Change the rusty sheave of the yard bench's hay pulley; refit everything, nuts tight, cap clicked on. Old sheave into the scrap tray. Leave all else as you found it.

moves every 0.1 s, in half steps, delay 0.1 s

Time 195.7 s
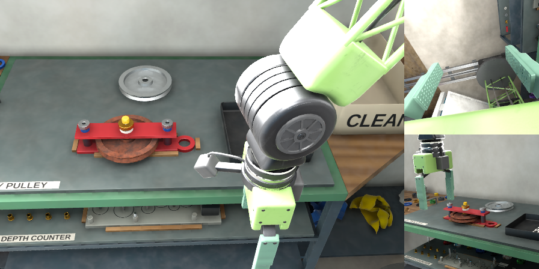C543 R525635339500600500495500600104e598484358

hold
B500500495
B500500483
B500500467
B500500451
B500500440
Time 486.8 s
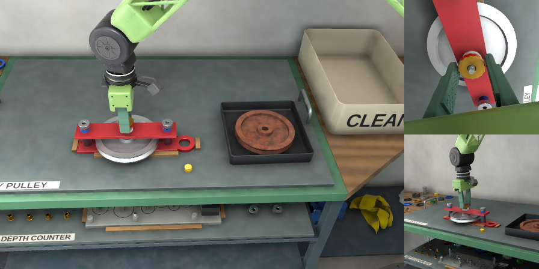C543 R461675440500600500506500400046e545534420

R500498500500482500500
R500498500500448500500
R502498499500424500500
R500500500500418500500
R500500500500420500500
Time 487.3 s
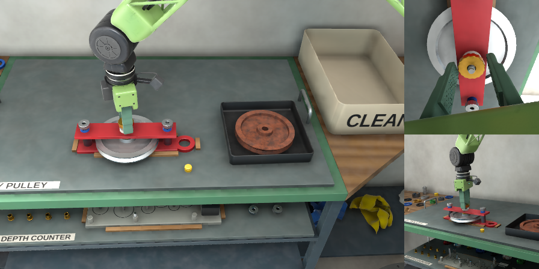C543 R462675440500600500545500411046e545534420

R500500500500420500500
R500500500500418500500
R500500500500416500500
R500500500500416500500
R500498500500418500500
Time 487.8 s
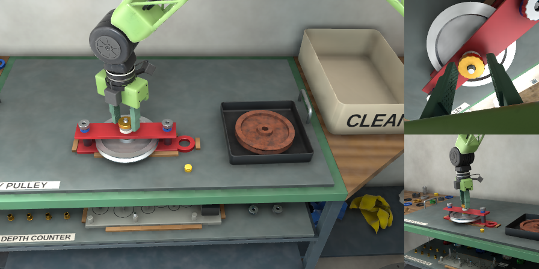C543 R462675440500600500594500467046e545534420

R500500500500418500500
R500500500500416500500
R500500500500416500500
R500500500500418500500
R500500500500418500500
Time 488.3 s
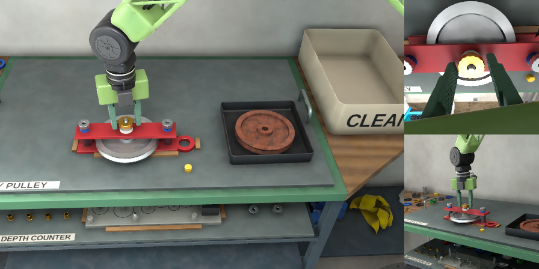C543 R462674440500600500590500543046e545534420

R500500500500416500500
R500500500500416500500
R500500500500416500500
R500500500500416500500
R500500500500418500500
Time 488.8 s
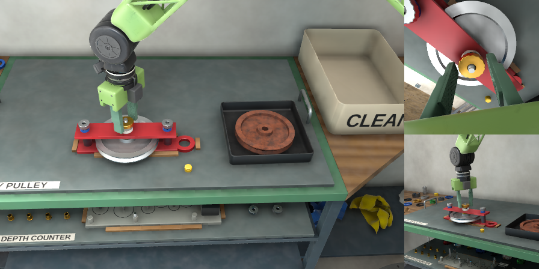C543 R462674440500600500533500594046e545534420

R500500500500418500500
R500500500500418500500
R500500500500418500500
R500500500500418500500
R500500500500418500500
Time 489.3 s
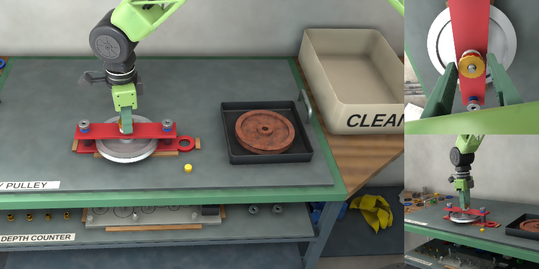C543 R462674440500600499458500591046e545534420

R500500500501418502500
R500500500501418502500
R500500500502418499500
R500500500502416499500
R500500500500416500500
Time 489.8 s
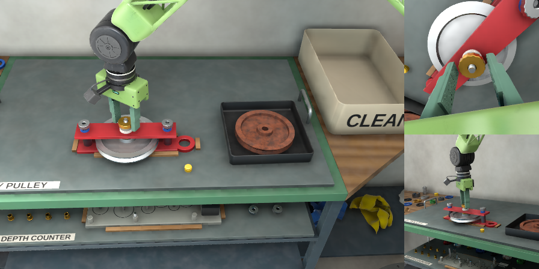C543 R461674440500600500407500536046e545534419

R500500500500418500500
R500502500500418500500
R500500500500416500500
R501498502500416500500
R500500500500416500500
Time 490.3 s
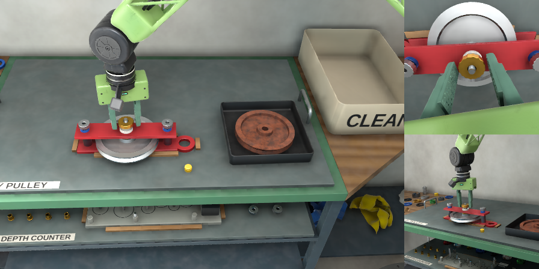C543 R462674440500600500409500459046e545534420

R500502500500416500500
R500500500500422500500
R500500500500450500500
R500500500500480500500
hold
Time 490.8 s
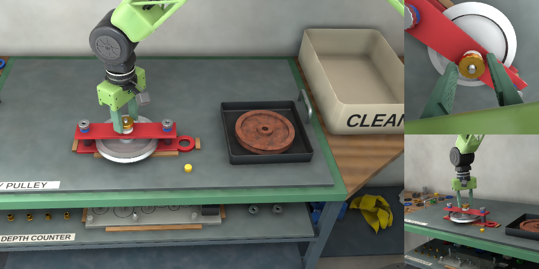C543 R462674440500600500449500414046e545534420

R500500500500500500460
R500500500500500500460
R500500500500500500460
R500500500500502500490
R500500500500500500490
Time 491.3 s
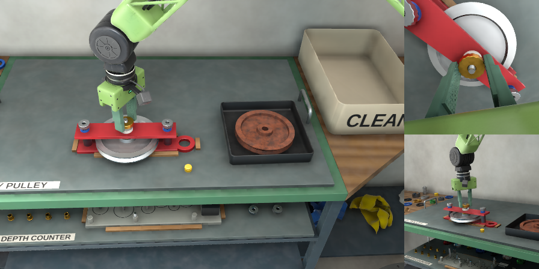C543 R462675440500600500450500413037e545534420

R500500500500500500490
R500500500500504500500
R500500500500532500500
R500500500500564500500
R500500500500580500500
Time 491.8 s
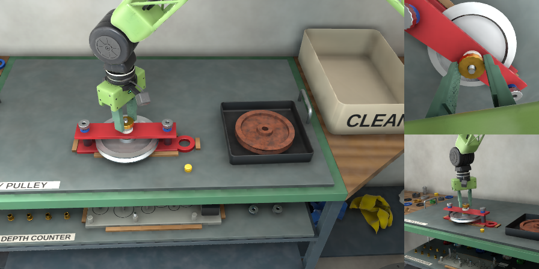C543 R462675440500600500436500423037e545534420

R500500500500582500500
R500500500500584500500
R500500500500584500500
R500500500500584500500
R500500500500584500500
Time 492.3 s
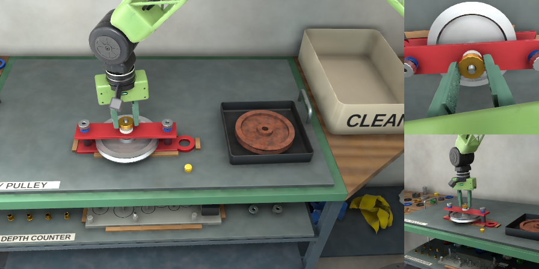C543 R462675440500600500401500490037e545534419

R500500500500584500500
R500500500500582500500
R500500500500582500500
R500500500500584500500
R502500499500584500500
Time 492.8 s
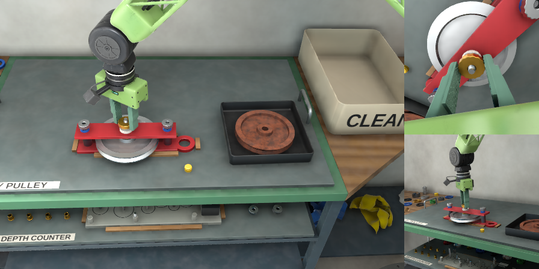C543 R461675440500600500422500563037e545534420

R502500499500582500500
R502500499500582500500
R502500499500582500500
R502500499500582500500
R502500499500582500500
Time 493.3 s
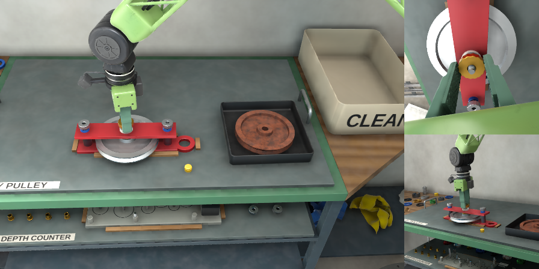C543 R461675440500600500488500599037e545534420

R502500499500582500500
R502500499500584500500
R502500499500584500500
R502500499500584500500
R502500499500584500500
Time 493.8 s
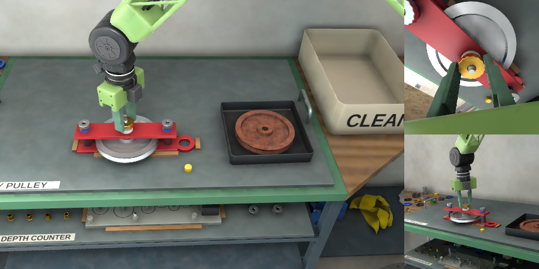C543 R461675440500600500561500579036e545534420

R502500499500582500500
R502500499500582500500
R502500499500584500500
R502500499500584500500
R502500499500584500500
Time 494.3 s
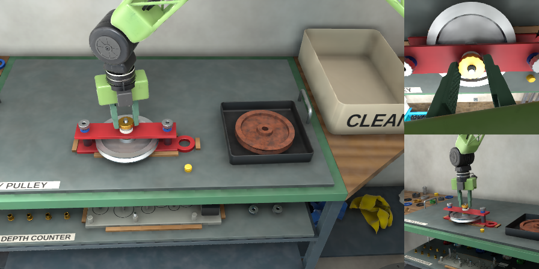C543 R461675440500600500599500513036e545534420

R501500497500584500500
R501500497500584500500
R502500499500582500500
R500500500500582500500
R500500500500582500500
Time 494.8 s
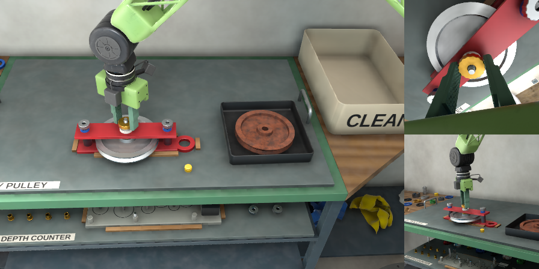C543 R462675440500600500580500439036e545534420

R499500498500582500500
R499500498500582500500
R499500498500582500500
R500500500500570500500
R500500500500538500500
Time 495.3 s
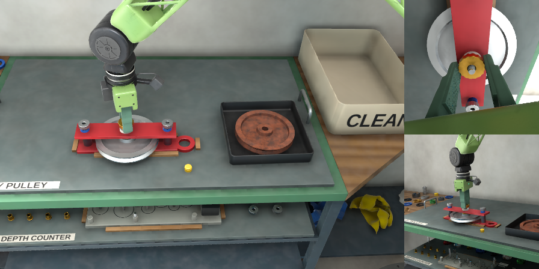C543 R462675440500600500516500401036e545534420

hold
hold
R500500500500500500510
hold
hold
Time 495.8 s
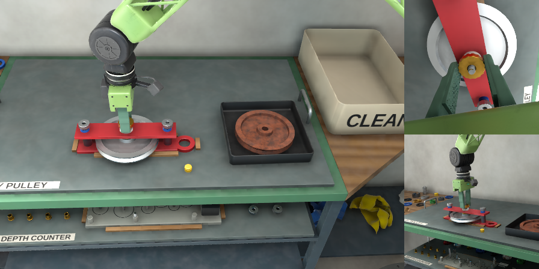C543 R462675440500600500506500400044e545534420

hold
R500500500500498500500
R500500500500472500500
R500500500500440500500
R500500500500422500500
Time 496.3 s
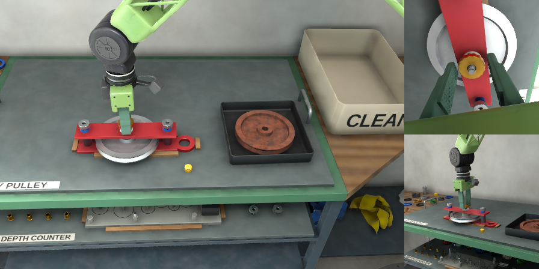C543 R462675440500600500527500404047e545534420

R500500500500418500500
R500500500500418500500
R500500500500418500500
R500500500500418500500
R500500500500418500500
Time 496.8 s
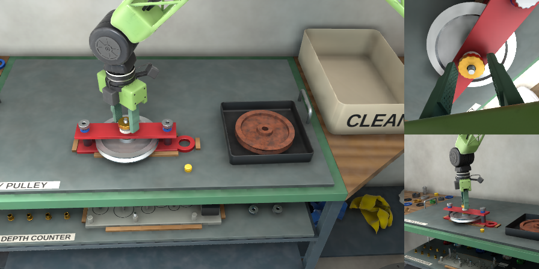C543 R462675440500600500587500450047e545534420

R500500500500418500500
R500500500500416500500
R500500500500416500500
R500500500500416500500
R500500500500418500500
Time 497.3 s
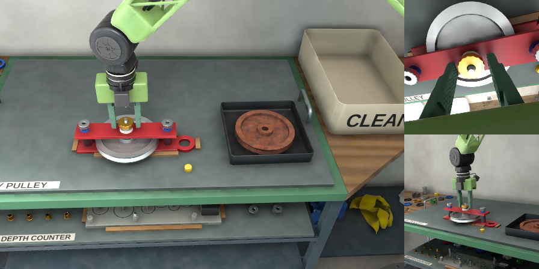C543 R462675440500600500597500526047e545534420

R500500500500418500500
R500500500500416500500
R500500500500416500500
R500500500500418500500
R500500500500418500500
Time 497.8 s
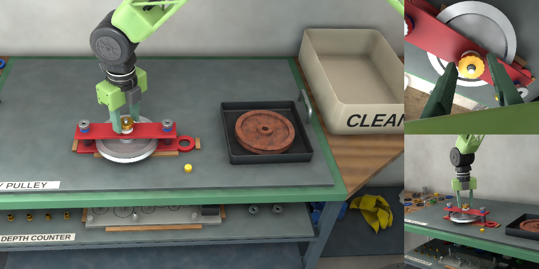C543 R462675440500600500551500586047e545534420

R500500500500416500500
R500500500500416500500
R500500500502416499500
R500500500502418499500
R499500498500420500500
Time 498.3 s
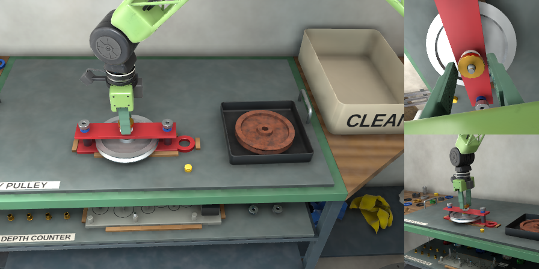C543 R462675440500600500475500597047e545534419

R500500500500420500500
R500500500500418500500
R500500500500416500500
R500500500500416500500
R500500500500418500500
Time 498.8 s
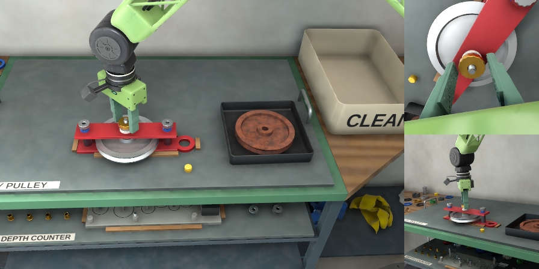C543 R462675440500600500415500552047e545534420

R500500500500418500500
R500500500500416500500
R500500500500416500500
R500500500500418500500
R500500500500418500500
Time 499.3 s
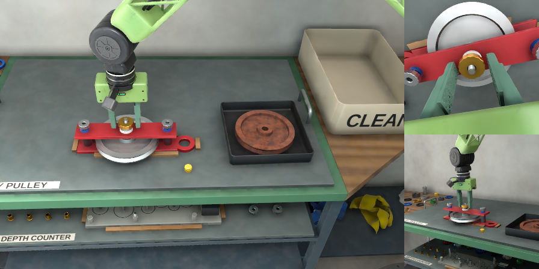C543 R462675440500600500403500477047e545534420

R500500500500416500500
R500500500500416500500
R500500500500416500500
R500500500500428500500
R500500500500458500500
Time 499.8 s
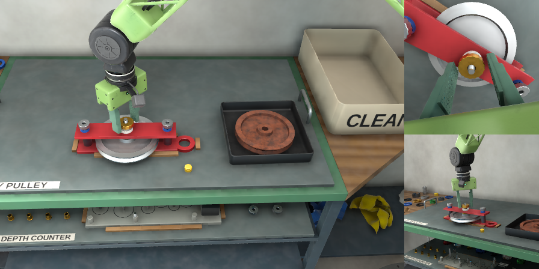C543 R461675440500600500445500417047e545534420

hold
hold
R500500500500502500460
R500500500500500500460
R500500500500500500460
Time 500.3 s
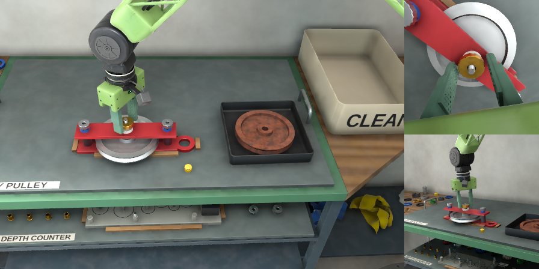C543 R462675440500600500450500413038e545534420

R500500500500500500490
R500500500500500500490
R500500500500500500490
R500500500500510500500
R500500500500542500500
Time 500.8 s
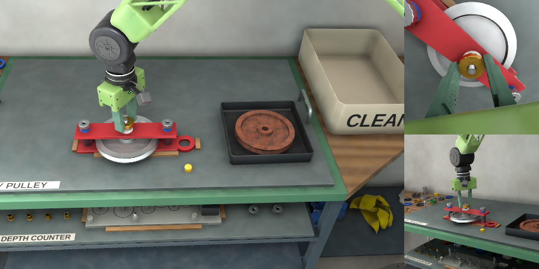C543 R462675440500600500448500415037e545534420

R500500500500572500500
R500500500500582500500
R500500500500582500500
R500500500500584500500
R500500500500584500500
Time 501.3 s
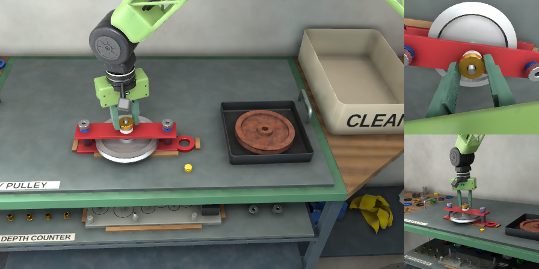C543 R462675440500600500404500471037e545534420

R500500500500584500500
R500500500500584500500
R500500500500582500500
R500500500500582500500
R500500500500584500500
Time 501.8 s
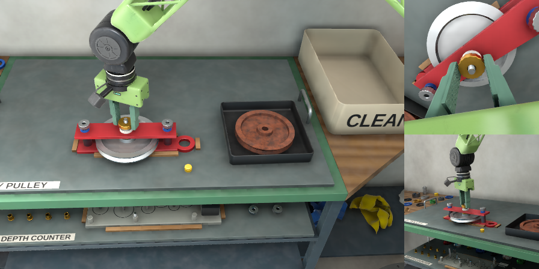C543 R461675440500600500412500547037e545534420

R502500499500584500500
R502500499500584500500
R502500499500582500500
R502500499500580500500
R502500499500582500500
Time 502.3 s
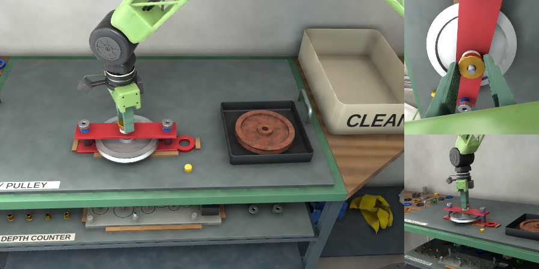C543 R461675440500600500470500595037e545534420

R502500499500582500500
R502500499500582500500
R502500499500584500500
R502500499500584500500
R502500499500584500500
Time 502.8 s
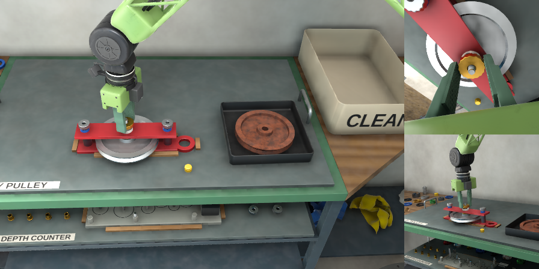C543 R461675440500600500545500589037e545534420

R502500499500584500500
R502500499500584500500
R502500499500582500500
R502500499500582500500
R502500499500584500500
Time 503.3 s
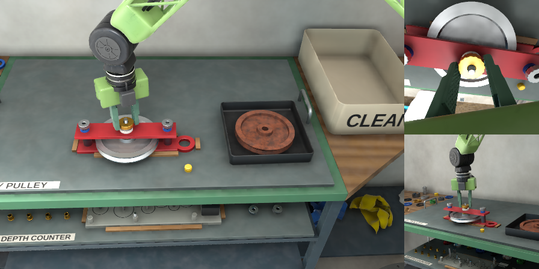C543 R461675440500600500595500531037e545534420

R502500499500584500500
R502500499500584500500
R502500499500584500500
R502500499500584500500
R502500499500582500500
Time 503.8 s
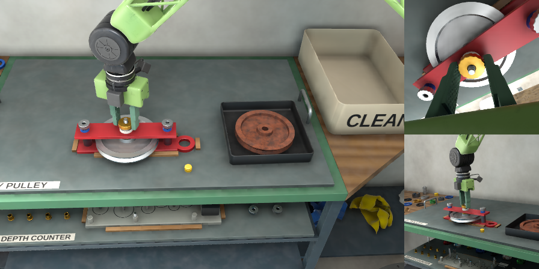C543 R462675440500600500589500455037e545535420

R500500500500582500500
R500500500500582500500
R500500500500582500500
R500500500500582500500
R500500500500582500500
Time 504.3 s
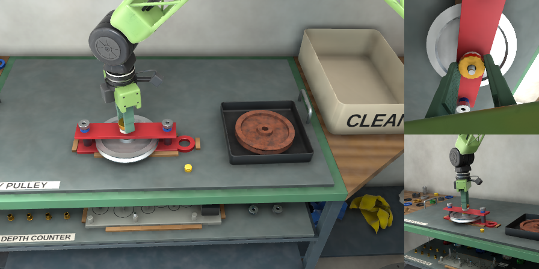C543 R462675440500600500533500406037e545535420

R500500500501562502500
R500500500501528502500
R500500500500506500500
hold
R500500500500500500510
R500500500500500500509
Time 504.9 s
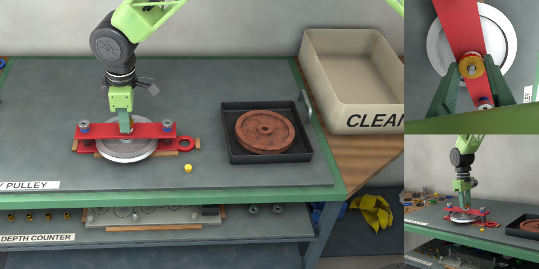C543 R462675440500600500506500400037e545534420

hold
hold
hold
R500500500500478500500
R500500500500444500500
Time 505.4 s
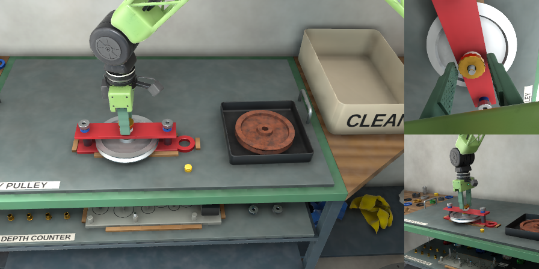C543 R462675440500600500512500401046e545534420

R500500500500424500500
R500500500500418500500
R500500500500418500500
R500500500500420500500
R500500500500418500500
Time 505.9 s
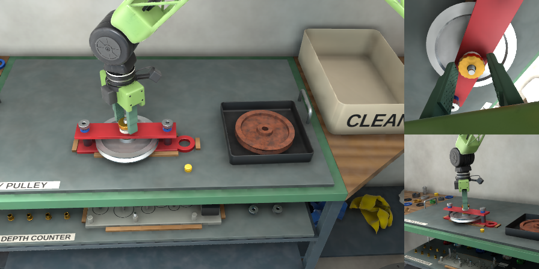C543 R462675440500600500576500435046e545535420

R500500500500416500500
R500500500500416500500
R500500500500418500500
R500500500500418500500
R500500500500416500500
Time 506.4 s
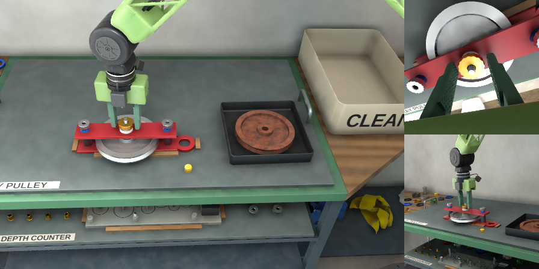C543 R462675440500600500600500507046e545535420

R500500500500416500500
R500500500500418500500
R500500500500418500500
R500500500500416500500
R500500500500416500500
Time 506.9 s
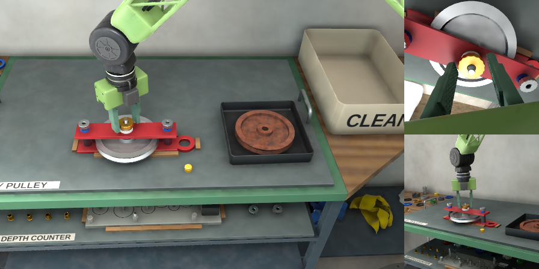C543 R462675440500600500566500575046e545535420

R500500500500418500500
R500500500500418500500
R500500500500416500500
R500500500500416500500
R500500500500418500500
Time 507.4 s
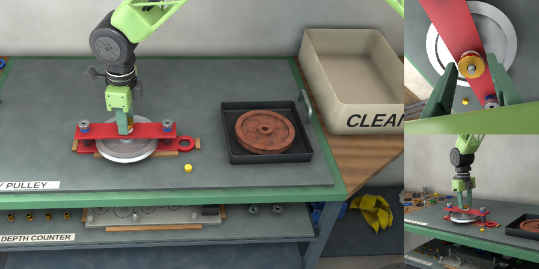C543 R462675440500600500493500600046e545535420

R500500500500420500500
R500500500500420500500
R500500500500418500500
R500500500500416500500
R500500500500416500500
